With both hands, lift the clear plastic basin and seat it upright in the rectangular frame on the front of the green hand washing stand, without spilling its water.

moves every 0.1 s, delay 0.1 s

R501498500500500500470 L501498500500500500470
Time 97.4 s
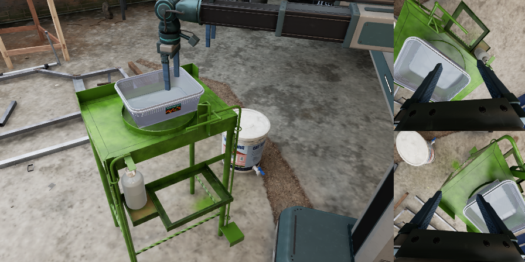C540 R518633561500600500472500404080e542570552 L482633476500600500473500404080e508570469

hold
R502498500501499500500 L502498500501499500500
R504498500502496499500 L504498501502496498500
R507498501504493497500 L506498503504493497500
R511497504507488495500 L508497506506488494500
R514496507510483493500 L511496510509482492500
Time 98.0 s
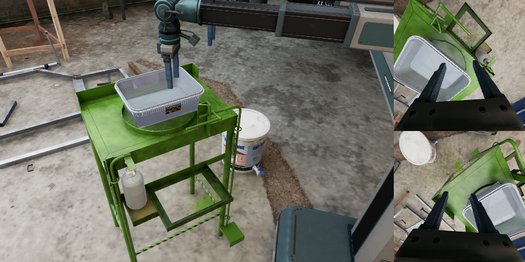C540 R519633562502600503477503403050e542570551 L483633477502600503479503402054e507570469

R514493509513478491500 L511493514512477489500
R513490511515474489500 L510490517514473487500
R510487513516471488500 L505486519515470486500
R506483514517470488500 L501483522516469486500
R501480513517470488500 L495480521516469486500
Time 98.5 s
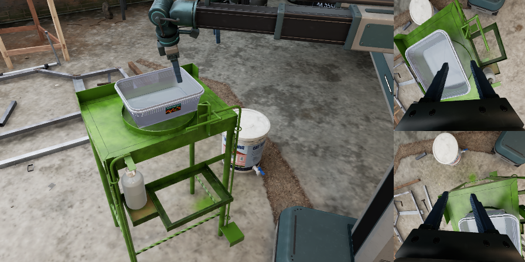C540 R525629567512595529521527406050e543570542 L487629485515595529524525406050e504570462

R495478512517470488500 L490477520516469486500
R490476510517470488500 L484475518516469486500
R485474507518470488500 L478474516516469486500
R481472503518470488500 L473472513516469486500
R476472498517470488500 L469471509516469486500
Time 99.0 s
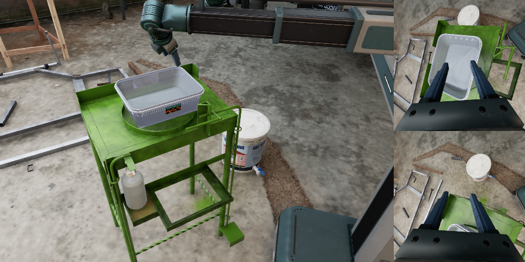C540 R521619573505578563572540444050e543570529 L480619495510577562576534445050e499570452

R472472494517470488500 L464471504516469486500
R468472489517470488500 L460471500516469486500
R466472484517470488500 L457472494516469486500
R465474479517470489500 L456474490516470487500
R467477477515473490500 L458477486514472488500
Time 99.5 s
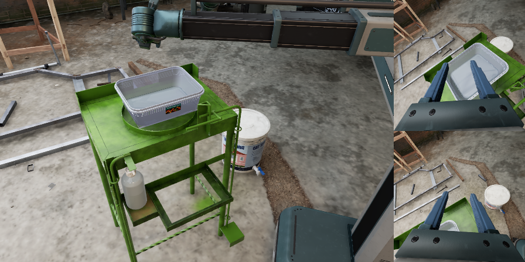C540 R505605568480556580596529503050e544570516 L460605496486556582598518505050e495570443

R471480476514476491500 L462481483513475489500
R476485478511481493500 L470485485510480492500
R483489483508486495500 L478489488507485494500
R490492490505491497500 L487492492504491496500
R496495495502495499500 L494495496502495498500
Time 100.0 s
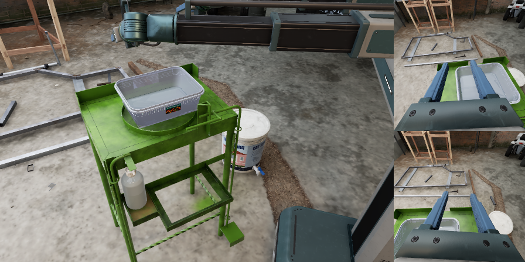C540 R490597557456543579589509545050e544570507 L441597488461543581589495545050e492570436

R499497498501498500500 L499496499501498500500
L501497500
hold
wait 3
R502499500
R502502500 L502501500
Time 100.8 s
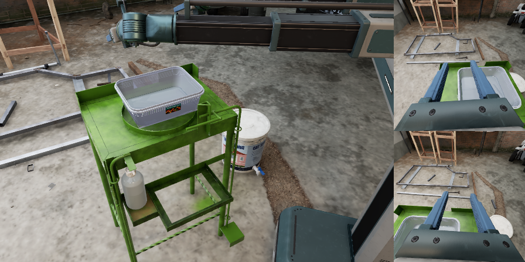C540 R488596555453542577587507549050e544569506 L439596486458542580587493549050e491569436

R502506500e499508500 L502506500e499508500
R501511501e499513500 L501511500e499513500
R501516501e499517501 L501515501e499517501
R501520500e499520501 L501520501e499520501
R502524500e499522501 L501524500e499522501
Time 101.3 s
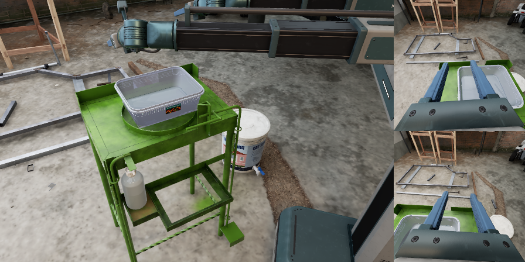C540 R489603555453542578587507549050e544577506 L439603487458542581587493549050e491577436

R502528500e498523502 L502528500e498523502
R501526500e498523501 L502525500e499523501
R501524500e498522501 L501524500e499522501
R501523500e499522500 L501523500e499522500
R502524500e499522501 L501524500e499522501
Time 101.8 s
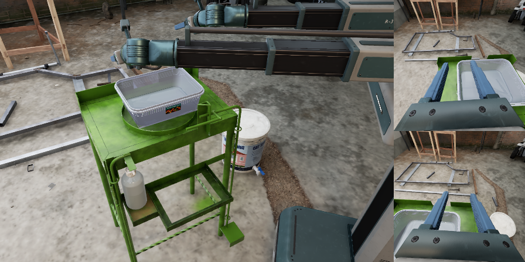C540 R489615555453544577587507549050e544587506 L439615487459544580587493549050e491587436

R502524500e499523501 L502523500e499523501
R501524500e499523501 L502523500e499523500
R501523500e498522501 L501523500e499522500
R501523500e499523501 L501523500e499523500
R502523500e499522500 L501522500e499522500
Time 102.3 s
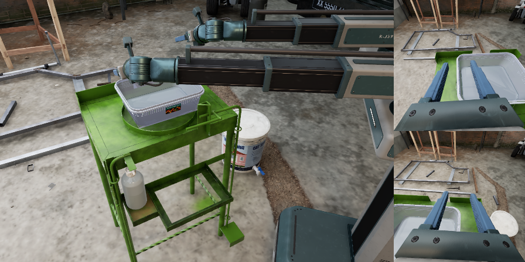C540 R489627555453544577587507549050e544600506 L439627487459544580587493549050e491600436

R501524500e499523501 L501523500e499523501
R501524501e498522501 L501524500e499522501
R501523501e499522501 L502523500e499522501
R502523500e499522500 L502523500e500522501
R502523500e499522500 L501523500e499522501
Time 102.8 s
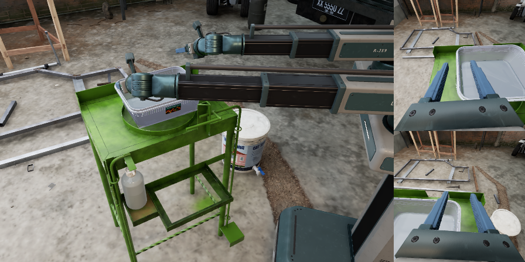C540 R489640555453544577587507549050e544612506 L439640486459544580587493549050e491612436

R501524500e499522500 L501523500e499522501
R501523500e498523500 L501522500e499523501
R501520500e499522500 L501520500e500522500
R501516500e500521499 L501515500e500521499
R501511500e499515499 L501510500e500515500
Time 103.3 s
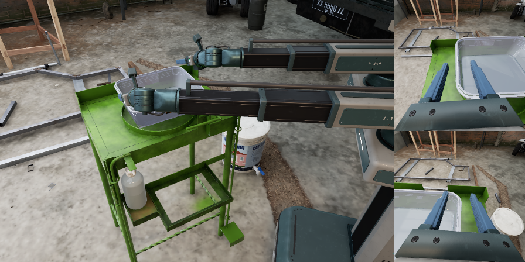C540 R489652555453543577587507549050e544625506 L439652486458543580587493549050e491625436

hold
L502499501
L502497501
hold
hold
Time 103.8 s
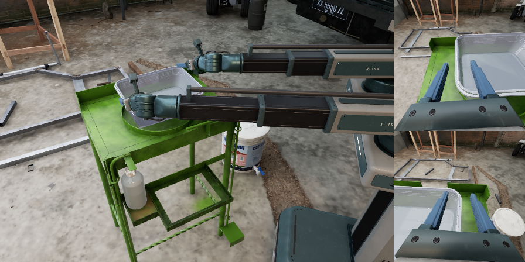C540 R489655555453542578587507549050e544628506 L439655487458542580587493549050e491628436

R501501501499500499500 L501501500499500499500
R500505502497500498500 L500504501497500498500
R499512504494499497500 L498511502494500497500
R498518504491499495500 L498517503491501496500
R497521504489499495500 L498520502489501495500
R497520503490499495500 L498519501490501495500
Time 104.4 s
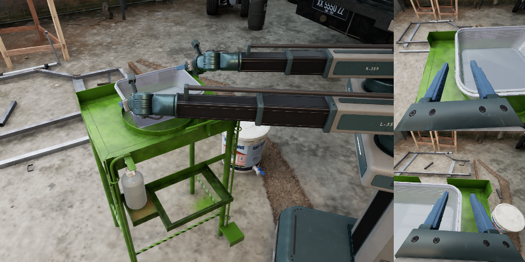C540 R488662556455552572587507549050e541628511 L438661487461552576587493549050e488628439

R499514502493500496500 L499514501492500496500
R501507501495500497500 L500507501495500497500
R501502501 L501501500
L501499500
hold
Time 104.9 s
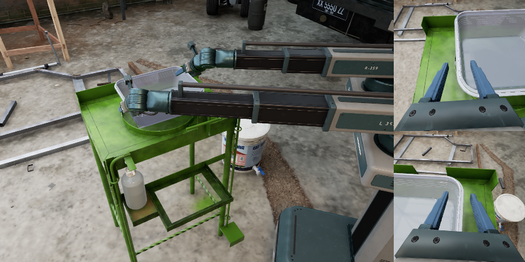C540 R487667557458562566587507549050e539628514 L437667488465561571587493549050e485628442

R502498500500500500460 L501498500500500500460
R502498500500500500460 L502498500500500500460
R501498500500500500460 L502498500500500500460
L501498500
R501498500500500501460 L501498500500500501461
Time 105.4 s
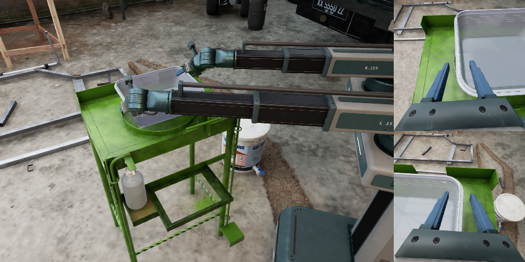C540 R487667557458562566587507549041e539628514 L438667488465562571587493549039e485628442

R501498500500500501473
hold
hold
hold
hold
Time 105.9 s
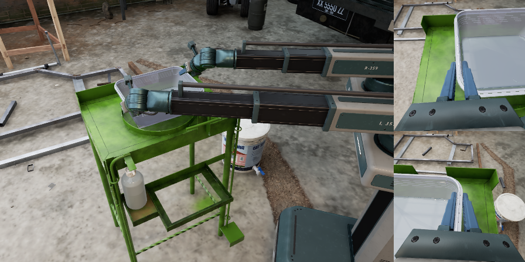C540 R487667557458562566587508549013e540628514 L438667487465562570587493549013e485628442

hold
hold
R501496499501500499500 L501496501500500501500
R501491499e497494499 L501491501e500494501
R501484499e497487499 L502483501e500487501
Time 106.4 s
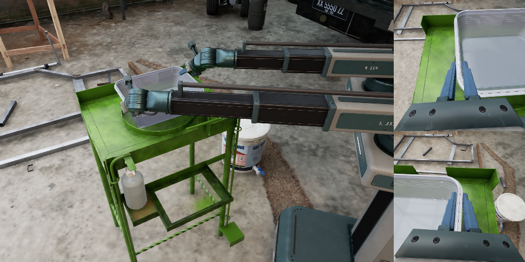C540 R487667557457562566587508549013e540628514 L437667487465562571587492549013e485628442

R502476499e498481498 L502475501e501481500
R502470499e498477497 L502469501e502477500
R501467500e499477497 L502467501e502477499
R501469500e498477497 L502468501e502477499
R501470499e497478498 L502470501e501478500
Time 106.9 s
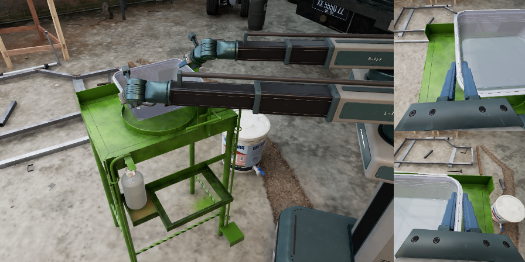C540 R487657557456561567587509549013e540618514 L437657487465561572587492549013e485618441

R501472499e497478498 L502472501e500478501
R501471499e497478498 L502471501e501478501
R501472500e497477498 L502471501e501477501
R502472499e497477498 L502471501e501477501
R502473499e496478499 L502473501e500478502
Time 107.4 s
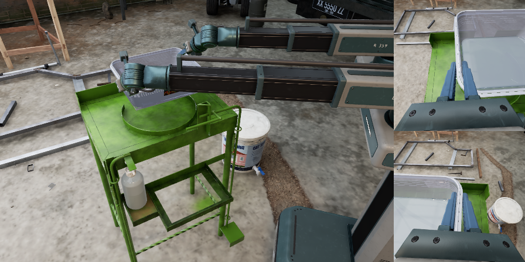C540 R487644557456560567587509549013e540606514 L437644487465560572587492549013e485606441

R501477499e495478500 L502476501e499478503
R501484500e495484501 L502483501e500484503
hold
hold
R502498498 L502498499
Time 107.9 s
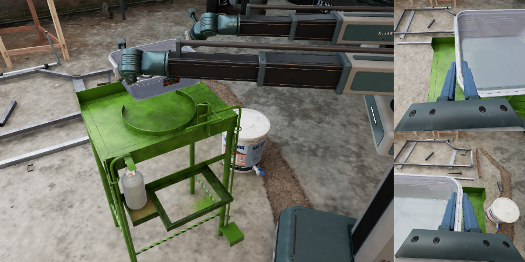C540 R487635558457562566587508549013e540596514 L438635487466562571587491549013e485596442

R504498495 L504497497
R508497488 L508497490
R512497480 L512497482
R517497469 L517497471
R522497461 L522496462
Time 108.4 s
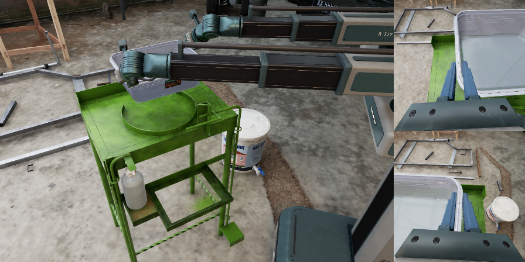C540 R489636553457562566587508549013e542597510 L440636483466562571587491549013e487597438

R526497454 L526497455
R528497451 L528497451
R529498449 L529497450
R529498450 L529497450
R529498450 L529498450
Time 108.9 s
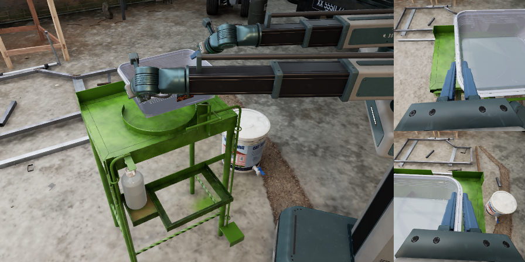C540 R502635530457561566587508548013e555597491 L453636460466561571587491549013e500597418

R529499450 L529498450
R529498450 L528498450
R529498450 L528498450
R529498450 L528498450
R529498451 L529498450
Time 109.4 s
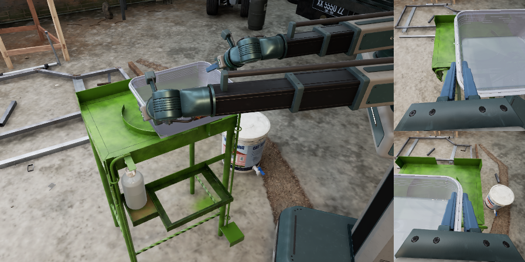C540 R517635503457561567587508548013e569597469 L468636434466561571587491548013e514597395

R529499451 L528498450
R529499452 L528498451
R527499455 L526498454
R525499459 L524498458
R520499468 L519498467
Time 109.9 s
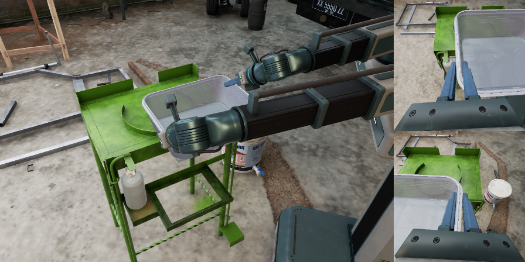C540 R531635477457561567587508548013e581597448 L482636408467561572587491548013e527597374

R515499477 L514498476
R509499487 L508498486
R505499495500499497500 L504498493499500502500
R503499499 L502497497
hold
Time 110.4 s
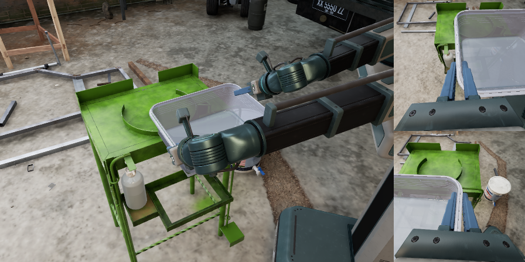C540 R538635466457561567587508548013e586596439 L489636397467562571587491548013e532596364

hold
hold
R503499501 L501498500
R503502501e499504499 L501500500e502504500
R502505501e499508499 L501504500e502508500
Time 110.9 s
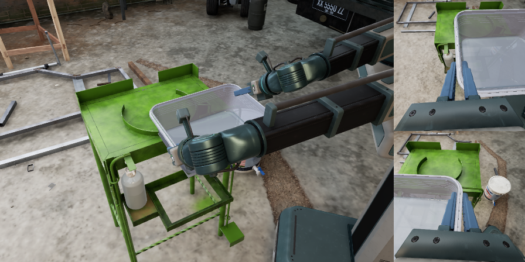C540 R538635466457561566587508549013e586596439 L489636397467562571587491548013e533596364

R502509501e499512499 L501508500e502512500
R502513501e499515499 L501511500e502515500
R502516501e499518499 L501515500e502518500
R502519501e499520499 L501518500e502520500
R502522501e498522500 L501521500e502522501
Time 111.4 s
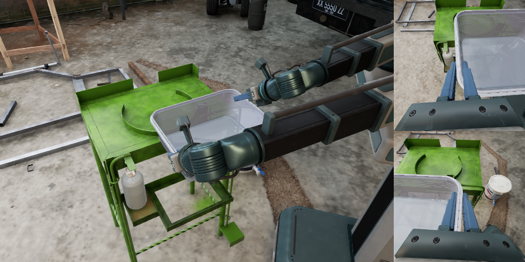C540 R538641466457561566587508549013e586603439 L489642397467562571587491548013e533603364

R503525501e498522501 L501524500e501522502
R503527501e498523501 L501526501e501523503
R502525501e498522501 L501524500e502522502
R502524501e499522500 L500523500e502522501
R502523501e499522500 L501522500e503522500
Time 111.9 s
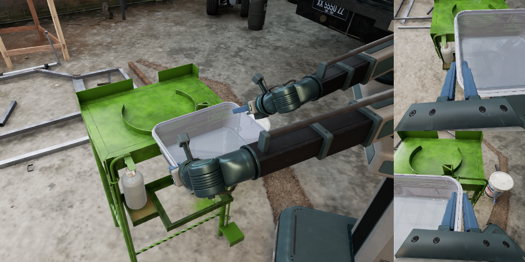C540 R538654466458563566587507548013e586615439 L489655397467563571587491548013e532615364

R503524501e499522500 L501523500e502522501
R502524501e499522500 L501522500e503522501
R502523501e499523500 L501522500e502523501
R502523501e499522500 L501522500e502522500
R503524501e499522500 L501522500e502522501
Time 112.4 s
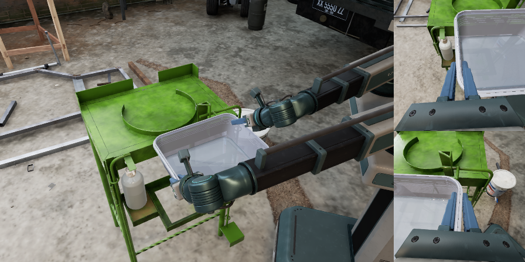C540 R538668466458562566587507549013e586630439 L489668397467563571587491548013e532630364

R503524501e499523500 L501523500e502523501
R502524501e499522500 L500523500e502522501
R502524501e499522500 L500523500e502522501
R502524501e499522500 L501523500e502522501
R503525501e499523500 L501524499e503523501
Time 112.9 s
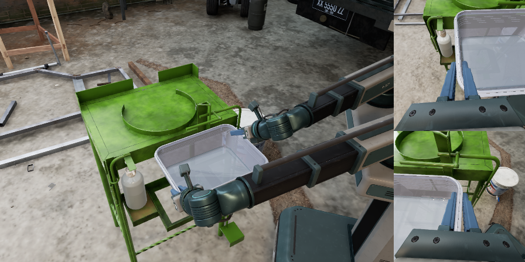C540 R538679466458563566587507548013e586640439 L489680397467563571587491548013e532640365

R502523501e499522499 L501522499e503522500
R502523501e499522499 L500522500e502522500
R502523501e499522499 L500522500e502522500
R503523501e499522499 L501522500e502522501
R502525501e499522500 L501524499e502522501
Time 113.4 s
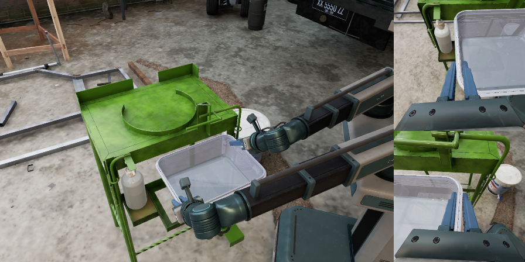C540 R538692466458563566587507548013e586652439 L489692397467563571587491548013e532652364

R502524501e499523500 L501523499e502523501
R502523501e499523499 L500522500e502523500
R503523501e499522499 L500522500e502522501
R502524501e499522500 L501523500e502522501
R502524501e499522500 L500523499e502522501
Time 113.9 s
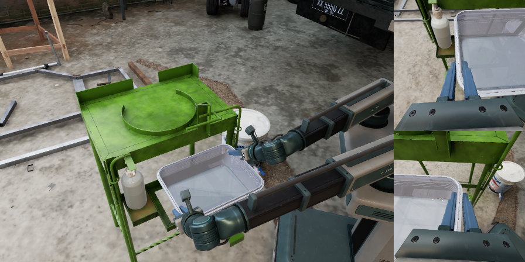C540 R538704466458563566587507548013e586665439 L489705397467563571587491548013e532665364

R502524501e499523500 L500523500e502523501
R502523500e499522499 L500522500e502522500
R502524501e499523500 L501523500e503523501
R502524501e500522500 L501523499e503522501
R502522501e500522499 L501521500e503522500
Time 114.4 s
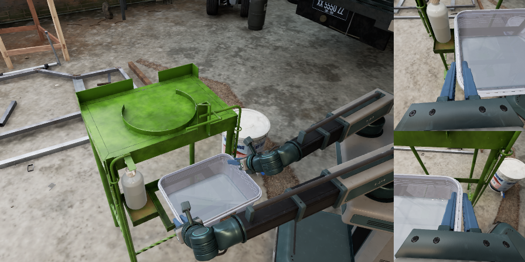C540 R538717466458563566587507548013e586677439 L489717397467563571587491548013e532677364

R502519501e500522498 L500518500e503522499
R502516501e501521497 L500515500e503521498
R502511501e500515498 L501510499e503515499
R503506501e500509498 L501505499e503509499
R503503501e499505499 L501501500e502505500
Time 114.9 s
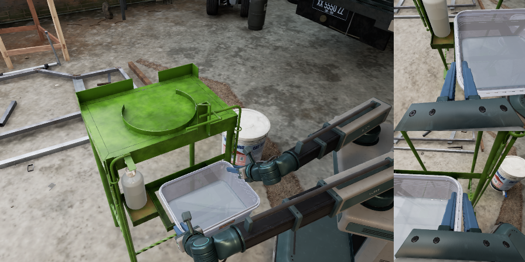C540 R538727466457562566587508549013e586688439 L489727397467562571587492548013e533688364

R502500501e499503499 L500499500e501503500
Re498501499 Le502501500
hold
hold
R501498503 L499497502
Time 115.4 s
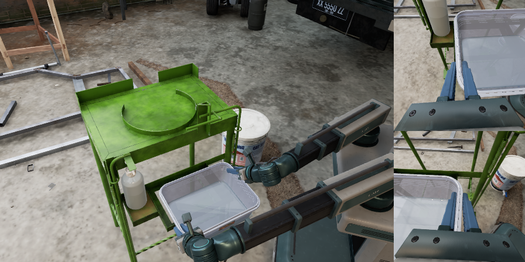C540 R538728466457562566587508549013e586689439 L489728397467562571587492548013e533689364

R499498506 L497497505
R494498514 L492497513
R488498522 L487497521
R482499531 L481497530
R478499537 L476498537
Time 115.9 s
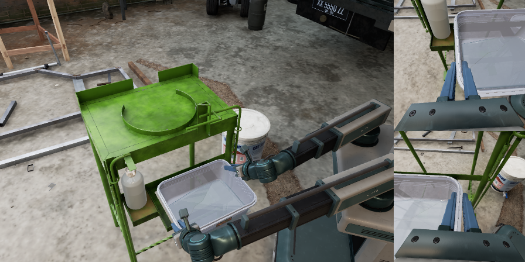C540 R534728471457561566587508549013e584689443 L485728402466562571587492548013e530689368

R476498541 L474498540
R476498540 L475497539
R479497535 L479497534
R484497527 L483497527
R491497517 L490497517
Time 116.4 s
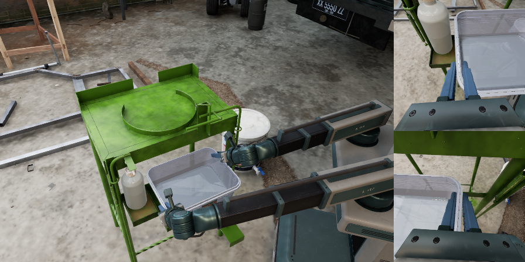C540 R522728490458562566587508549013e573689458 L473729421467562571587492548013e518689384

R496497509 L495497508
L499497503500499502500
hold
R501498501 L501497500
hold
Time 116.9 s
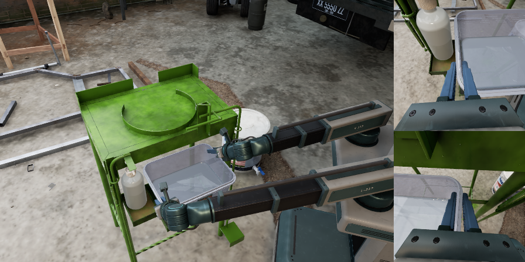C540 R519728495458562566587508549013e570689462 L469728426467562571587492548013e515689388

hold
hold
R503498501 L501497500
R503497501 L502496500500499503500
hold
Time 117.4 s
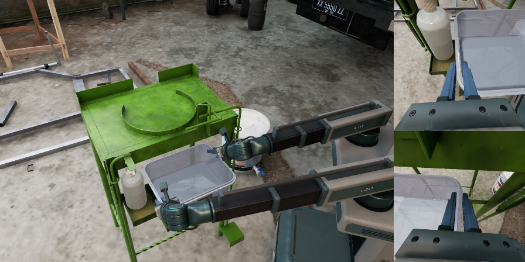C540 R518728495458562566587508549013e570689462 L469728425466562571587492548013e515689388

L501497500
R502498500501500498500
hold
R502500501e499503499 L501500500e500503500
R502506501e499510499 L501506500e500510500
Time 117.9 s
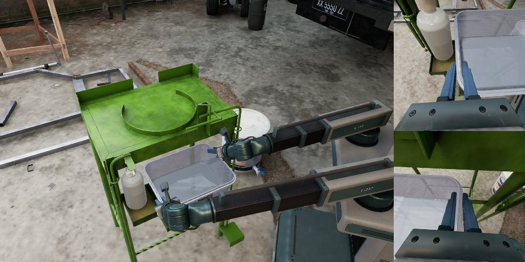C540 R519728495457562566587508549013e570689462 L470728425466561571587492548013e516689388

R502515501e499517499 L500514500e500517500
R502521500e498521499 L500520500e499521500
R502522500e498523499 L500521500e500523500
R502517501e499520499 L500517500e500520500
R502509501e499512499 L501508500e500512500
